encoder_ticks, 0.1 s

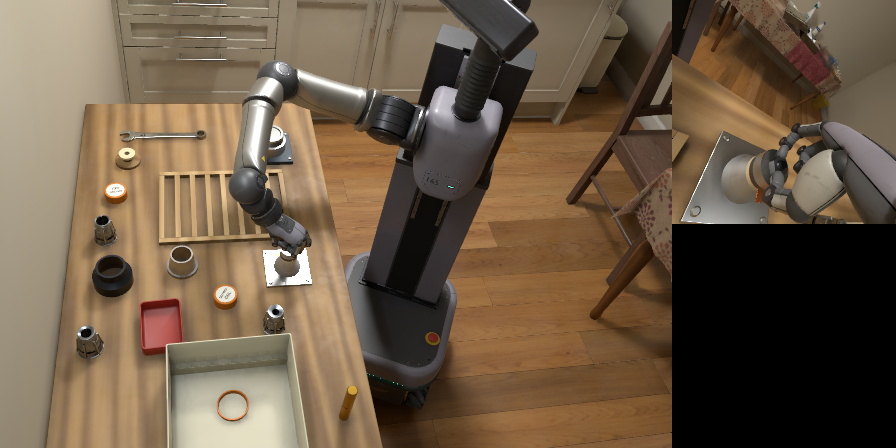R joints 145 68 30 95 144 76 95, 428 -269 69, 0 0 -100, -5 100 0, 5, tips 14 25 90, 21 50 92, 5 36 57, -8 34 51. Torso joints 677. Base. Camera 1262 -54 1164, -65 -10 -75, -30 94 13
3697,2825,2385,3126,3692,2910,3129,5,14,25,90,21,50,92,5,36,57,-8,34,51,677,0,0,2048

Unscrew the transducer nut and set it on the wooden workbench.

3617,2755,2431,3057,3730,3018,2945,0,15,37,85,17,38,84,5,36,55,-8,34,50,677,0,0,2048
